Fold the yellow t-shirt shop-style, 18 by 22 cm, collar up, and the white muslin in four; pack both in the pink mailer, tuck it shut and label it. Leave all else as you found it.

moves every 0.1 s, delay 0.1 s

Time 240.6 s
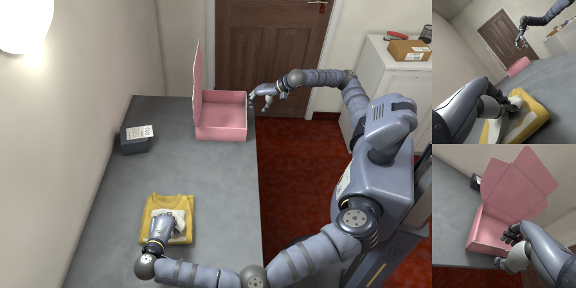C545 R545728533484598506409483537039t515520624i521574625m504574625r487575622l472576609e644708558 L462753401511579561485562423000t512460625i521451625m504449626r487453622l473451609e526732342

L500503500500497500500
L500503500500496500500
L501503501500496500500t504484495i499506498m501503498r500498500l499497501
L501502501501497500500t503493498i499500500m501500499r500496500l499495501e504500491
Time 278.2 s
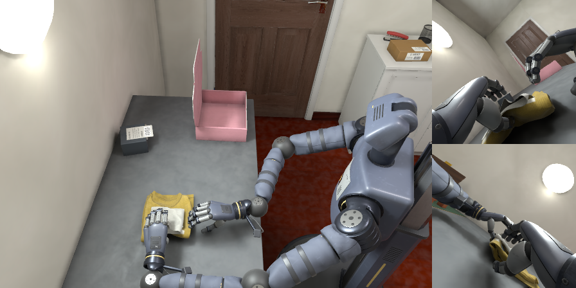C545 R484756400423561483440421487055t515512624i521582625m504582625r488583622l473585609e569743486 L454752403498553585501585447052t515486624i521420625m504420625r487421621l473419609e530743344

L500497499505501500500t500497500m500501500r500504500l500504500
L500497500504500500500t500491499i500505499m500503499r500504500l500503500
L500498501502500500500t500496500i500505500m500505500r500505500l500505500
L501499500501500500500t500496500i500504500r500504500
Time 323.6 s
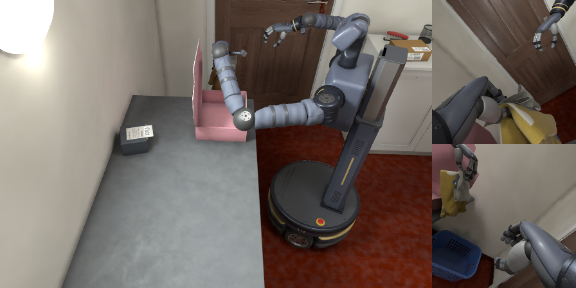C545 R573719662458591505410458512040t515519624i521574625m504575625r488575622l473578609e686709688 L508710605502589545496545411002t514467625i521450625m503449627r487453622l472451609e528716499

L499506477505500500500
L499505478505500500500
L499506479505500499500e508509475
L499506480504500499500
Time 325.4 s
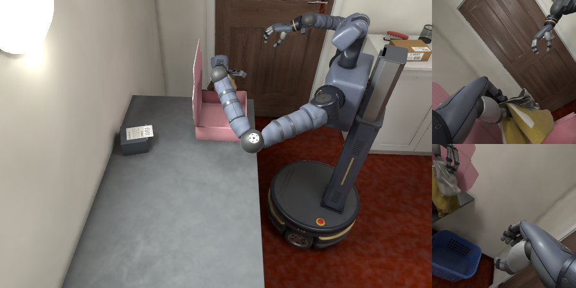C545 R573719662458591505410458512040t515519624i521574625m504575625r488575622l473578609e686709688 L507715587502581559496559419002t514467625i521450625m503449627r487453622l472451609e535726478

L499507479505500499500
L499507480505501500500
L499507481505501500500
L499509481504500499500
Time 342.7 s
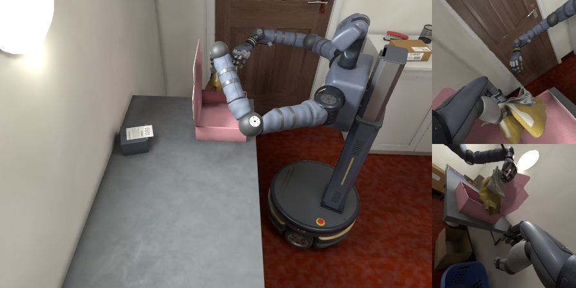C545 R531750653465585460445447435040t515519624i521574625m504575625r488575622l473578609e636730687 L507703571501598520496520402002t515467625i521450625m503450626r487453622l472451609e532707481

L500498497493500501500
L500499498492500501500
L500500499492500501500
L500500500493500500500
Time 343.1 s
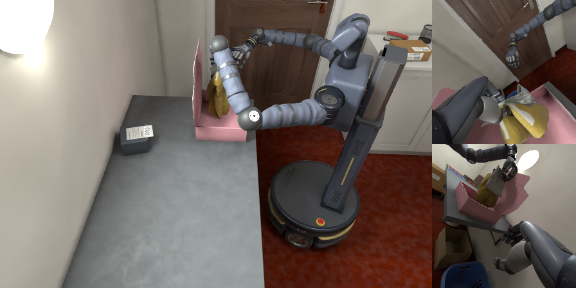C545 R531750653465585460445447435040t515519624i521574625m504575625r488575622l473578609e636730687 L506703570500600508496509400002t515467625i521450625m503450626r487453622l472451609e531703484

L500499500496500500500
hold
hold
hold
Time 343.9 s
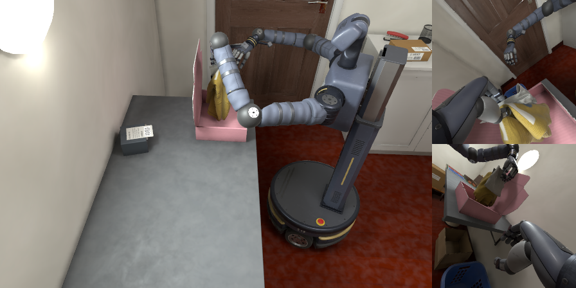C545 R531750653465585460445447435040t515519624i521574625m504575625r488575622l473578609e636730687 L506703570500600504496504400002t515467625i521450625m503450626r487453622l472451609e530701487

hold
hold
hold
hold
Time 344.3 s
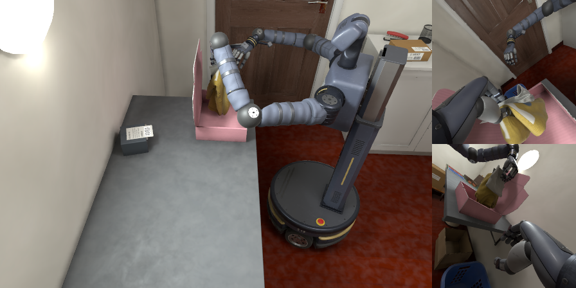C545 R531750653465585460445447435040t515519624i521574625m504575625r488575622l473578609e636730687 L506703570500600504496504400002t515467625i521450625m503450626r487453622l472451609e530701487

hold
hold
hold
hold
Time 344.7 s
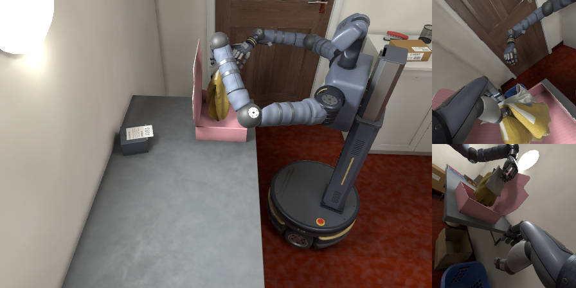C545 R531750653465585460445447435040t515519624i521574625m504575625r488575622l473578609e636730687 L506703570500600504496504400002t515467625i521450625m503450626r487453622l472451609e530701487

hold
hold
hold
hold
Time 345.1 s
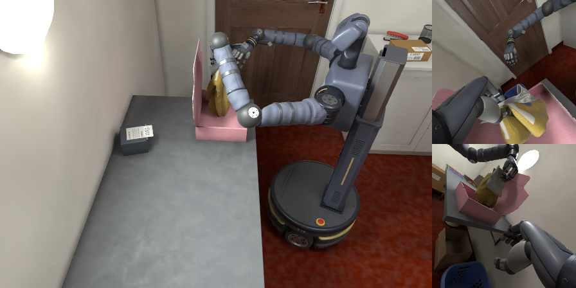C545 R531750653465585460445447435040t515519624i521574625m504575625r488575622l473578609e636730687 L506703570500600504496504400002t515467625i521450625m503450626r487453622l472451609e530701487

hold
hold
hold
hold
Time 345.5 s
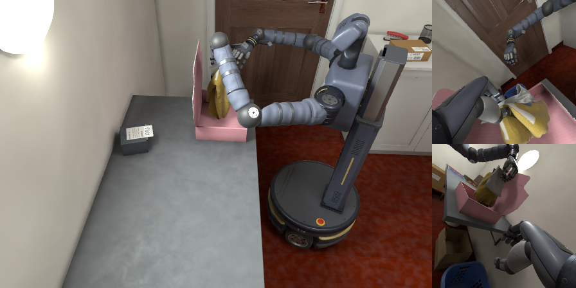C545 R531750653465585460445447435040t515519624i521574625m504575625r488575622l473578609e636730687 L506703570500600504496504400002t515467625i521450625m503450626r487453622l472451609e530701487

hold
hold
hold
hold
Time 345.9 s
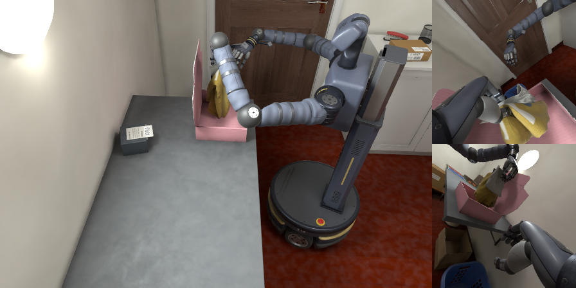C545 R531750653465585460445447435040t515519624i521574625m504575625r488575622l473578609e636730687 L506703570500600504496504400002t515467625i521450625m503450626r487453622l472451609e530701487

hold
hold
hold
hold
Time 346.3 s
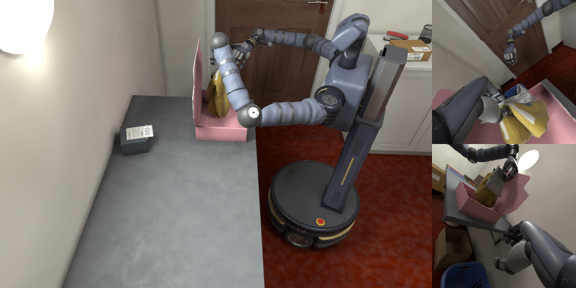C545 R531750653465585460445447435040t515519624i521574625m504575625r488575622l473578609e636730687 L506703570500600504496504400002t515467625i521450625m503450626r487453622l472451609e530701487

hold
hold
hold
hold
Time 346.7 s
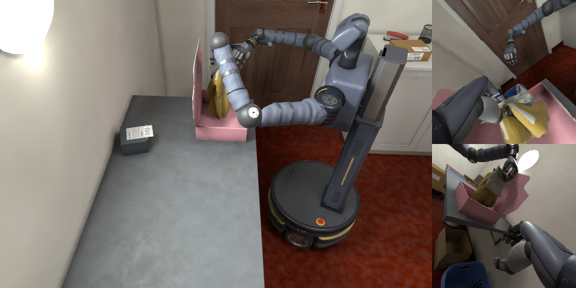C545 R531750653465585460445447435040t515519624i521574625m504575625r488575622l473578609e636730687 L506703570500600504496504400002t515467625i521450625m503450626r487453622l472451609e530701487

hold
hold
hold
hold
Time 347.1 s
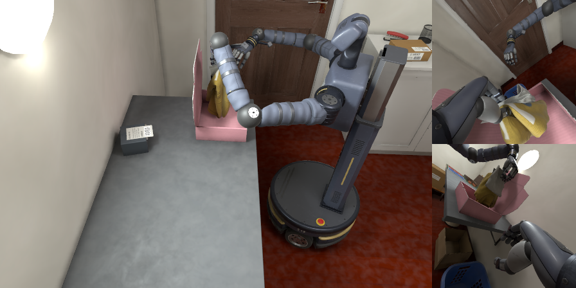C545 R531750653465585460445447435040t515519624i521574625m504575625r488575622l473578609e636730687 L506703570500600504496504400002t515467625i521450625m503450626r487453622l472451609e530701487

hold
L501506505498500500500
L501511509496500500500
L501513512495500500500
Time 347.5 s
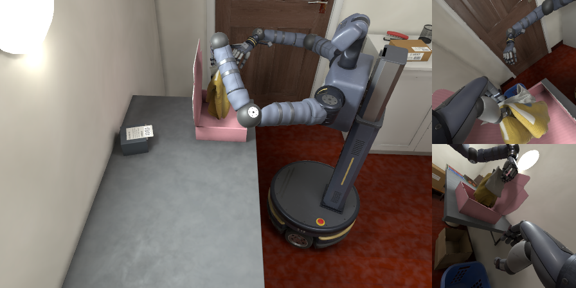C545 R531750653465585460445447435040t515519624i521574625m504575625r488575622l473578609e636730687 L507705571500600502496502400002t515467625i521450625m503450626r487453622l472451609e530701487

L501513512494500501500
L502513513494500501500
L502512514495500500500
L502513515495500500500
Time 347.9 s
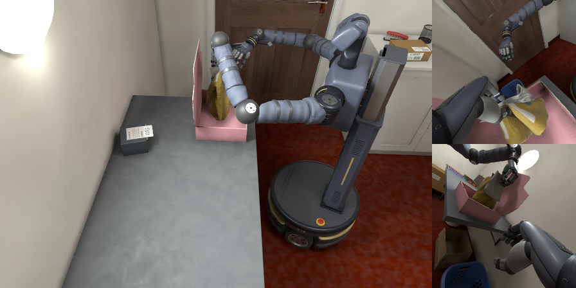C545 R531750653465585460445447435040t515519624i521574625m504575625r488575622l473578609e636730687 L507710576500600493496493400002t515467625i521450625m503450626r487453622l472451609e529701493

L502512517495500500500
L501511518495500501500
L502510519495500501500
L502508519494500501500
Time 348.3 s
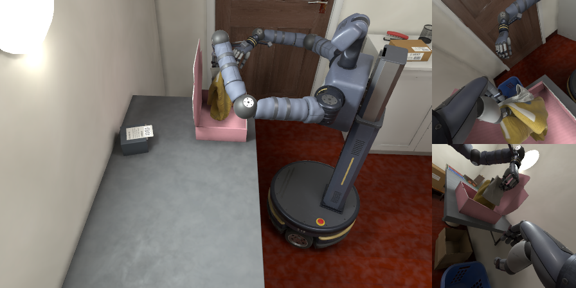C545 R531750653465585460445447435040t515519624i521574625m504575625r488575622l473578609e636730687 L507716583499599486496486401002t515467625i521450625m503450626r487453622l472451609e528701500

L502505520493500501500
L502503520491500501500
L502503520490500500500e503486533
L502503521490500501500e505486534
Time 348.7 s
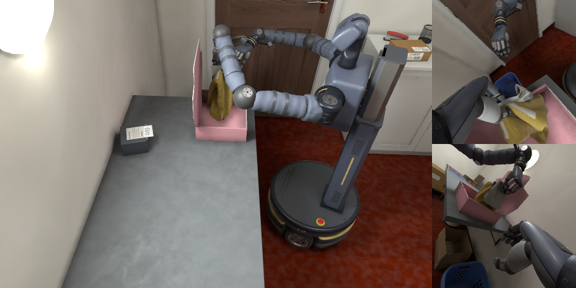C545 R531750653465585460445447435040t515519624i521574625m504575625r488575622l473578609e636730687 L508718592499596474496474404002t515467625i521450625m503450626r487453622l472451609e528699512

L502503521490500501500e507488535
L502504521490500501500
L502505521491500501500
L502507521491500501500
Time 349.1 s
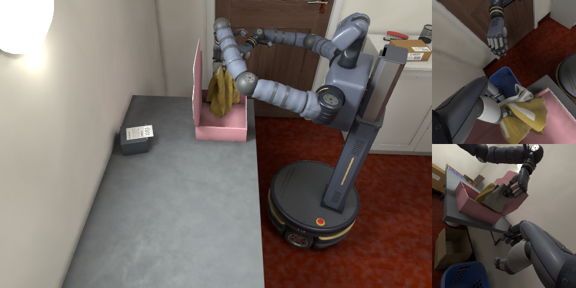C545 R531750653465585460445447435040t515519624i521574625m504575625r488575622l473578609e636730687 L509720600498591459496459409002t515467625i521450625m503450626r487453622l472451609e531693527

L502509521491500501500
L502510520492500501500
L502511518493500501500
L502512515493500500500e518496530
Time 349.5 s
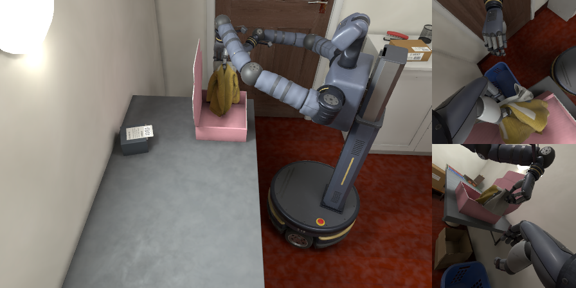C545 R531750653465585460445447435040t515519624i521574625m504575625r488575622l473578609e636730687 L509724609498585448496448415002t515467625i521450625m503450626r487453622l472451609e536692543

L502513512493500500500e518497528
L501513510494500501500e516503523
L501516508495501501500e513506519
L501517506496500501500
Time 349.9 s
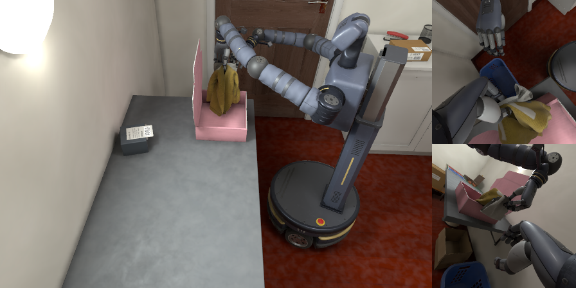C545 R531750653465585460445447435040t515519624i521574625m504575625r488575622l473578609e636730687 L510729614498580440497440420002t515467625i521450625m503450626r487453622l472451609e544692556

L501516504496500500500
L501510502
hold
hold
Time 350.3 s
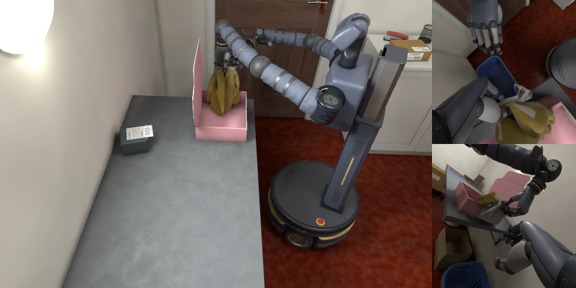C545 R531750653465585460445447435040t515519624i521574625m504575625r488575622l473578609e636730687 L510735615497577436496436423002t515467625i521450625m503450626r487453622l472451609e548695562

hold
hold
hold
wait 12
R508496492500501499500t500501500i500499500r500498500l500498500 L500500500502500500500
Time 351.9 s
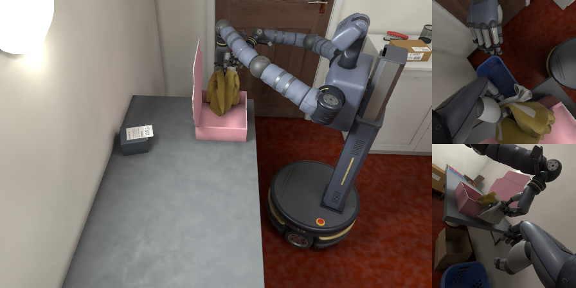C545 R531750653465585460445447435040t515519624i521574625m504575625r488575622l473578609e636730687 L510735615497577436496436423002t515467625i521450625m503450626r487453622l472451609e547695561

R516492485501502499500t500506499i500497499m500498499r500496500l500496500 L500499500504501500500
R520490481501503499500t500501500i500499500m500499500 L500499498505501500500
R519489479501503499500t500506499i500497500m500498500r500496500l500496500 L501499498506501500500
R517490478501503500500t500501501i500498501m500498501 L500499499506501499500
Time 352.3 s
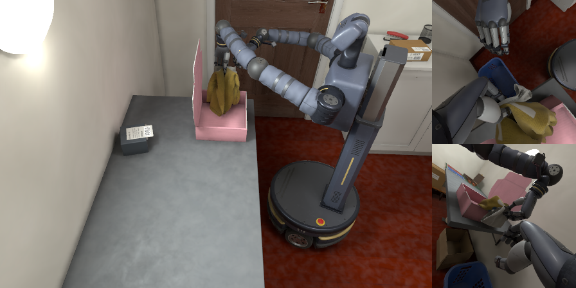C545 R536747648465585461443448436035t515522624i521572625m504573625r488572622l473574609e642728689 L510735615496580440496440420002t515467625i521450625m503450626r487453622l472451609e544695557

R516490477501503500500t500503500i500496500m500495500r500497500l500496500 L500499499506501499500
R514490476500504499500t500502501i500496500m500495500e512486504 L500499499507501499500
R511490474500504499500t500503500i500498500m500499500r500497500l500496500 L500499498507501499500
R507490472501505499500t500509498i500495499m500499499 L500499498507501499500
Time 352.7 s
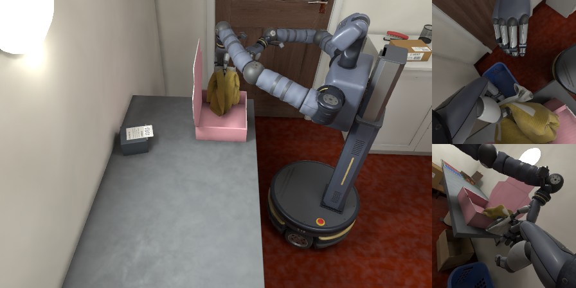C545 R543743638464586464439449439029t515525624i521569625m504569625r488568622l472570609e649724691 L510735615496585448494448415002t515467625i521450625m503450626r487453622l472451609e539695549

R505492471502506499500t500505500i500495500m500495500r500496500l500496500 L500500499507501500500
R504492469502508500500m500495500 L500500499507501499500
R503492466502509500500t500501501i500497501r500496500l500496500 L500499499507502499500
R502492464503509500500t499500500i500499500m499500500 L500499499506502499500
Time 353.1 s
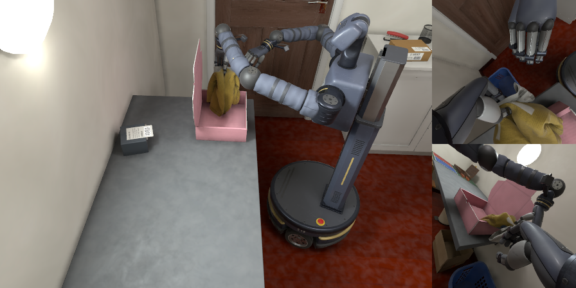C545 R546739625461587470433451444018t515531624i521564625m504565625r488564622l472566609e649717692 L510735615496590458492457410002t515467625i521450625m503450626r487453622l472451609e535697542

R501493463503510501500t500506498i500496499m500498499r500497500l500497500 L500499499506501499500
R500494464503511501500t500501500i500498500m499500500 L500500499507501499500
R498494464503511501500t501505499i500496499m500499500r500497500l500498500 L500500498507501499500
R495495465502510502500t500499501i500498500m500498501 L500499499506501499500
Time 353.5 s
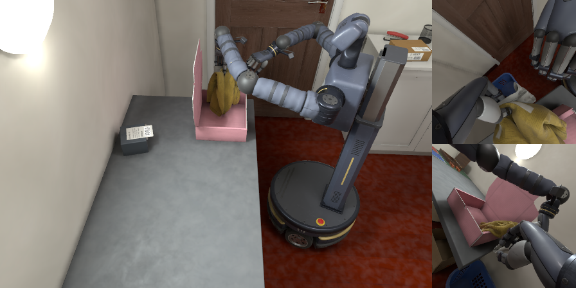C545 R547736610457588480426454452013t515534623i521560625m504563625r488561622l472562609e639714690 L510735615496594467489467406002t515467625i521450625m503450626r487453622l472451609e532699537

R492496465502510502500t500502500i500497500m500496500r500497500l500498500 L500499499506501499500
R489497465502510501500t500501501m500495500 L500500499505501500500
R485497465502509501500t500501500i500501500m500499500l500498500 L500500498504501500500
R482498467503509502500t500507498i500497499m500498499e451497466 L500500499503500499500
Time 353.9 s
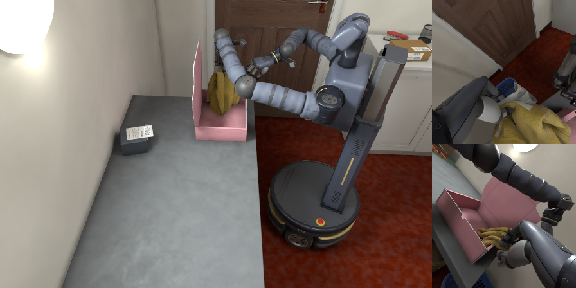C545 R543734595453588490420453462008t515535624i521557625m504560625r488558622l472560609e618717682 L510735615497597475488475404002t515467625i521450625m503450627r487453622l472451609e530702532

R480499470503509502500t500501500i500499500m500499500r500499500l500498500e456494465
R479499474503509501500t500505498i500497499m500498499
R479500479503508500500t500499501i500499500m500498500
R476501483503508499500t500501500m501500500
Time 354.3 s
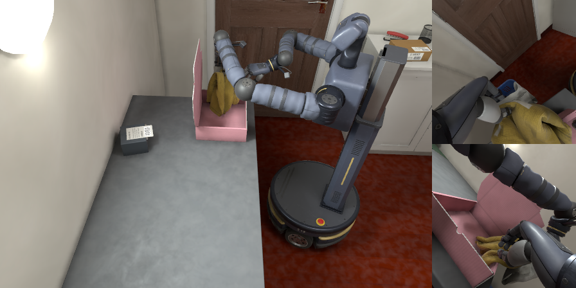C545 R535734582451587500417453471003t515539623i521556625m504558625r488557622l472558609e599716667 L510735615498597478487478403002t515467625i521450625m503450627r487453622l472451609e530702530

R472503486504508498500t500506498i500497499m500499499 L500499500
R470504489504508497500t500499500i500501500m500500501
R470506492504508495500t501505499i500498500m500498500
R473506496505507494500t501510496i500495498m500497499
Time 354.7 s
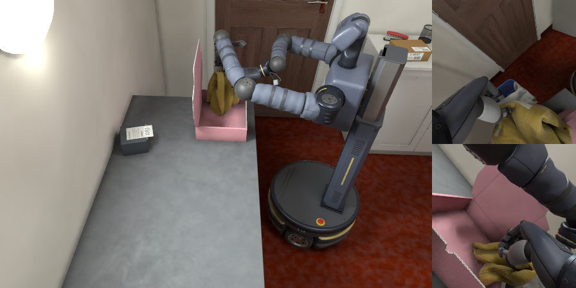C545 R523735575455588511412457479000t515542623i521554624m504557624r488557622l472558609e588714653 L510735615498597478487478403002t515467625i521450625m503450627r487453622l472451609e530702531

R477506500505505494500t500497501i500501501m500499500e489490480
R481507503505504492500t500498501i500501500
R485508506505504491500t500493502i500502501m500502501
R492505504504502494500t500502500i500498500m500499500
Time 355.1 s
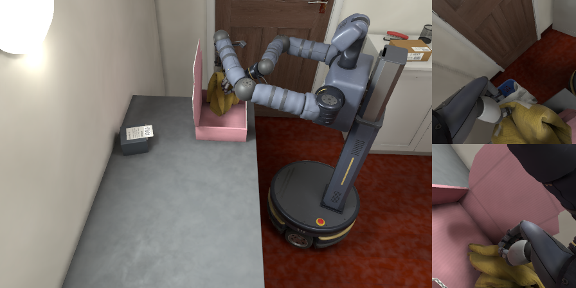C545 R513738575466591522406469484000t515541623i521555625m504556625r488557622l472558609e583710644 L510735615498597478487478403002t515467625i521450625m503450627r487453622l472451609e530703531

Rt501508497i500495498m500498499
R500500500500500500500t501512496i499494498m500497499
Rt500496502i500502501m500500501
Rt500494502i500502501
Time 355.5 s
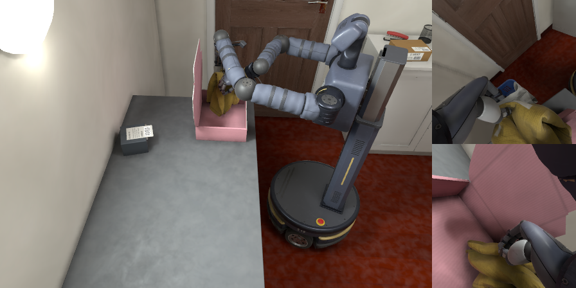C545 R511740576471592525404474485000t515544622i521554625m504554624r488557622l472558609e582710641 L510735615498597478487478403002t515467625i521450625m503450627r487453622l472451609e530702531

hold
hold
R500502502500501500500
R500504504501501499500
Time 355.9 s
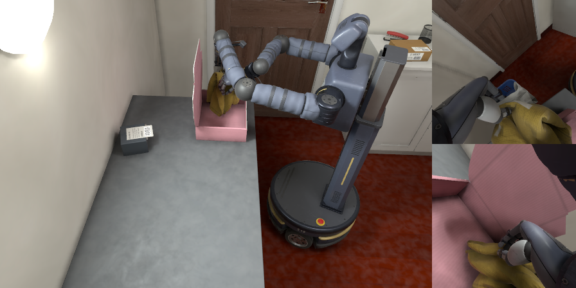C545 R511740576471592525404474485002t515538624i521556626m504555626r488557622l472558609e582710641 L510735615498597478487478403002t515467625i521450625m503450627r487453622l472451609e530702531

R499505505
R499506505501501499500
R499506504501501499500
R499506504501501498500m500501500
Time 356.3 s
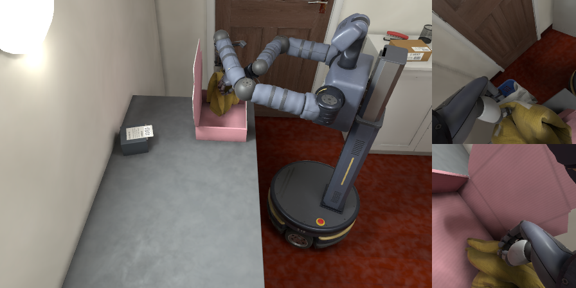C545 R510742578473592527404476487002t515538624i521556626m504555626r488557622l472558609e582711642 L510735615498597478487478403002t515467625i521450625m503450627r487453622l472451609e530702531

R500506505
R500506505500500498500t500499500l500501500
R500506506500500498500
R500506507500500498500t500498500i500501500m500501500r499501500l500502500
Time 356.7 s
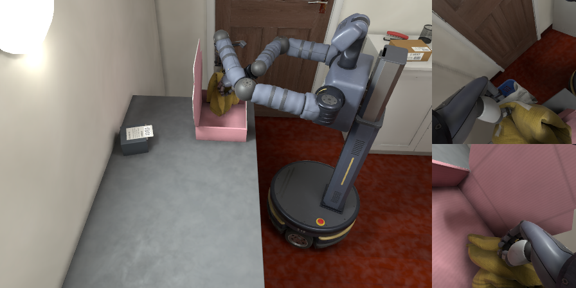C545 R510745580476593528403479487003t515538624i521556626m504556626r488556622l472558609e583712642 L510735615498597478487478403002t515467625i521450625m503450627r487453622l472451609e530702531

R500507507501500498500t500499500r499502500
R500507506501500497500t500498500i500503500m500502500r499504500l500502500
R500505504
R499503502500501498500t500496500i500504500m500504500r500505500l500503500
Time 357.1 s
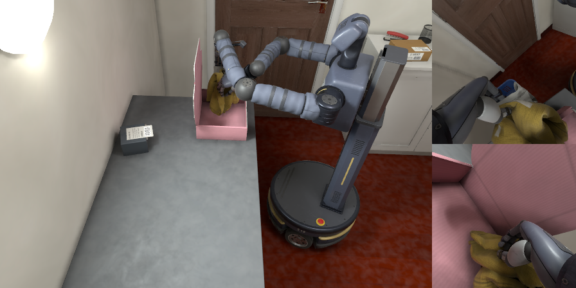C545 R510747583479593529403482487006t515536624i521557625m504557626r487558621l472560609e583713644 L510735615498597478487478403002t515467625i521450625m503450627r487453622l472451609e530702531

R499501501500501498500i500503500r500505500l500503500
R500500500500500498500t500496500i500503500m500504500r501506500l500504500
Rt500496500i500504500m500504500r501507501l501505500
R500500500499500499500
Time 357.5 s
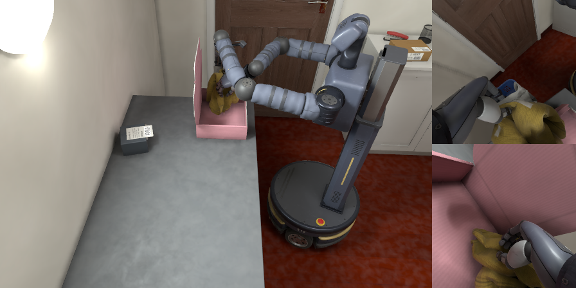C545 R510748583482594529402485487014t515532624i521561625m504561626r487563621l472564609e583713643 L510735615498597478487478403002t515467625i521450625m503450627r487453622l472451609e530702531

R500500500500501498500t500494500i500506500m500506500r500508500l500506500
Rt500496500i500504500m500503500r500505500l500503500
R500500500500500499500t500492500i500508500m500507500r500509500l500507500 L500500500
R500500500500500499500t500497500i500503500m500503500r500504500l500502500
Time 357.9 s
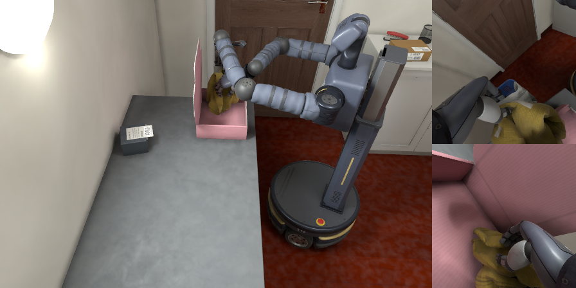C545 R510748583484594530402487488025t515527624i521567625m504567626r488571621l473570609e583712642 L510735615498597478487478403002t515467625i521450625m503450627r487453622l472451609e530702531

Rt500492500i500508500m500508500r500507500l500508500
R500500500500501499500t500497500i500503500m500503500r499499500l500503500
Rt500491500i500509500m500509500r499504500l500509500
R499500500500500499500t500497500i500502500m500503500r500499500l500502500
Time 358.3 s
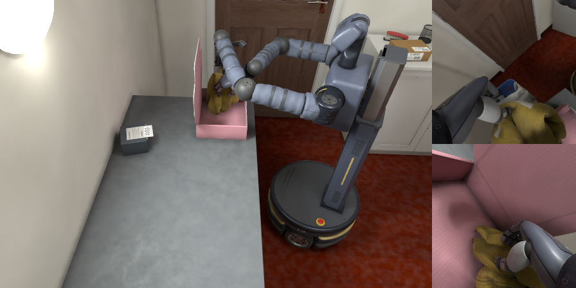C545 R510748584485594530401488489039t515520624i521574625m504574626r488578621l473577610e583712642 L510735615498597478487478403002t515467625i521450625m503450627r487453622l472451609e530702531

R500500500500500499500t500491500i500508500m500508500r500507500l500508500
R500500500500500499500t500497500i500502500m500502500r500502500l500502499
R500500500500500499500t500491500i500508500m500508500r500508500l500508499
R500500500500500499500t500497500i500502500m500502500r500503500l500502500
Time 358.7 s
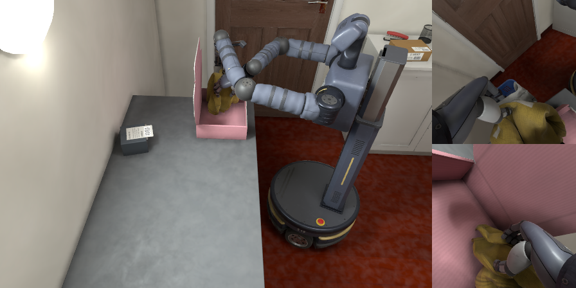C545 R510748584487595530401490489052t515513624i521581626m504581626r487581621l473583610e582712641 L510735615498597478487478403002t515467625i521450625m503450627r487453622l472451609e530702531

R500500500500501499500t500491500i500508500m500508500r500508500l500508499
R499500500500501499500t500497500i500503500m500503500r500503500l500502500
Rt500492500i500508500m500508500r500508500l500507498
R500500499500500499500t501497500i500503500m500504500r500504500l500502499
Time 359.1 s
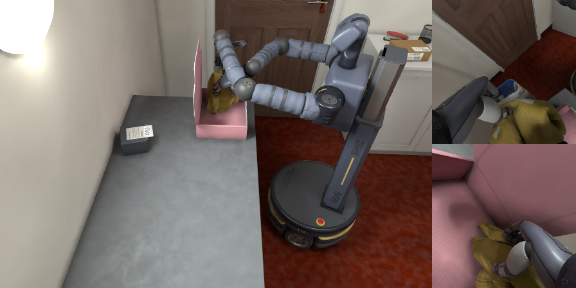C545 R510748583489595530401491490066t514506624i521587626m504587626r487588622l473590609e582712641 L510735615498597478487478403002t515467625i521450625m503450627r487453622l472451609e530702531

Rt500492500i500507500m500508500r500508500l500506498
R500500500500500499500t500496500i500504500m500504500r500504500l500503499
Rt500493500i500507500m500506500r500507500l500506498
Rr500504500
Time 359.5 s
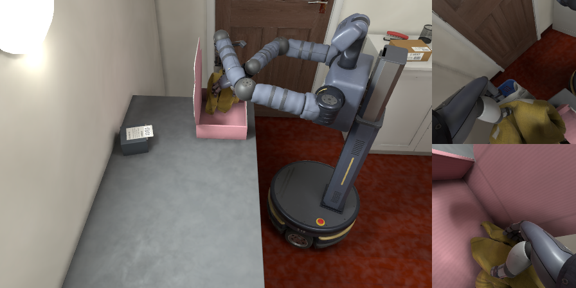C545 R510748583490595530401493490080t515499624i521594626m504595626r487595622l473596607e582712640 L510735615498597478487478403002t515467625i521450625m503450627r487453622l472451609e530702531

R499500499500500499500t500494500i500506500m500506500r500506500l500504498e499493499
Rt500496500l499504498e500490499
Rt500495499i500504499m500505499r500505500l499505497
R500501500500501499500t500496499i500503499m500505499r500505500l499505497
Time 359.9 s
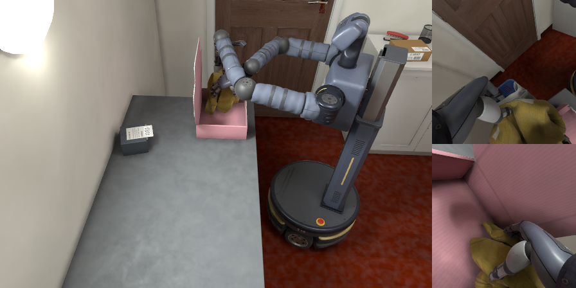C545 R510748583491595530401494490094t515493624i521602626m504601626r487601622l473599605e582709640 L510735615498597478487478403002t515467625i521450625m503450627r487453622l472451609e530702531

Rt500496499i500504499m500505500r500505500
hold
Rr500501500
hold
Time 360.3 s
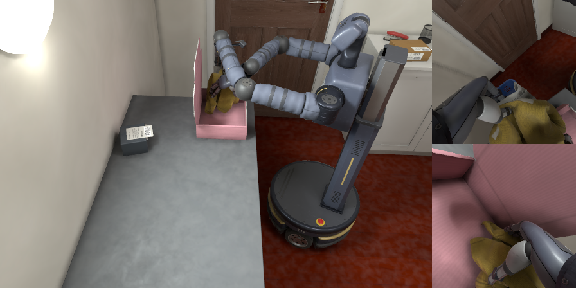C545 R509749583492595530401495490096t515488623i521605625m503607626r487607622l472601604e581709639 L510735615498597478487478403002t515467625i521450625m503450627r487453622l472451609e530702531

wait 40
Rt500497499i500505498m501501499
Rt499489495i500514493m501508495r500504497l499505497
Rt499482489i500520487m500515490r500511493l499511493
Rt503480485i500520485m500516488r500520486l499515489
Rt503486488i500513488m500515488r500515489l498519483
